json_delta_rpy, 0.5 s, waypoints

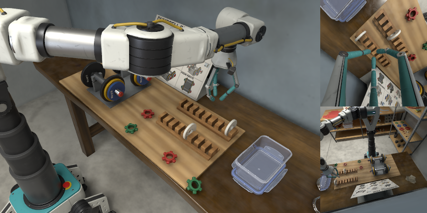R 611 -499 183, -1 1 -100, -34 94 1, 21, tips 0 -17 199, 15 8 200, -15 9 199. Base. Camera -70 -881 797, 53 53 -66, 71 -71 0

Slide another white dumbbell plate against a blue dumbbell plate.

{"arm": {"position": {"x": 23.8, "y": -73.4, "z": -67.5}, "rotation": {"roll": -0.7, "pitch": -0.4, "yaw": -19.8}, "thumb": {"thumb_x": 0.0, "thumb_y": -0.2, "thumb_z": 0.1}, "index": {"index_x": 0.3, "index_y": 0.2, "index_z": 0.1}, "middle": {"middle_x": 0.1, "middle_y": 0.3, "middle_z": 0.2}}, "base": {"forward": 0.1, "left": 0.0, "turn_left": 0.0}}
